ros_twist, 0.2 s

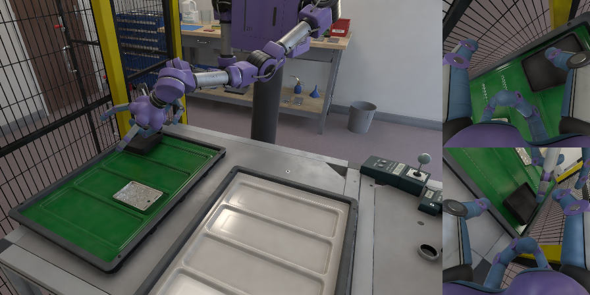R 629 -170 918, 78 30 -55, 36 -93 0, 118, tips 0 -82 179, 105 0 179, 0 55 179, 26 0 113. L 822 -90 947, 33 -56 -76, -87 -49 -2, 151, tips 0 90 179, 110 0 179, 0 -80 179, 26 0 113. Camera 1326 718 1464, -67 -52 -53, -61 79 0

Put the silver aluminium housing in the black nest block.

right_twist: {linear: {x: 0.000, y: 0.000, z: 0.000}, angular: {x: 0.00, y: 0.00, z: 0.00}}
right_gripper: {position: 0.118}
right_thumb: {thumb_x: 0.000, thumb_y: 0.000, thumb_z: 0.000}
right_index: {index_x: 0.000, index_y: 0.000, index_z: 0.000}
right_middle: {middle_x: 0.000, middle_y: 0.000, middle_z: 0.000}
right_ring: {ring_x: 0.000, ring_y: 0.000, ring_z: 0.000}
left_twist: {linear: {x: 0.119, y: 0.087, z: -0.004}, angular: {x: -0.04, y: -0.08, z: 0.67}}
left_gripper: {position: 0.151}
left_thumb: {thumb_x: 0.000, thumb_y: 0.000, thumb_z: 0.000}
left_index: {index_x: 0.000, index_y: 0.000, index_z: 0.000}
left_middle: {middle_x: 0.000, middle_y: 0.000, middle_z: 0.000}
left_ring: {ring_x: 0.000, ring_y: 0.000, ring_z: 0.000}
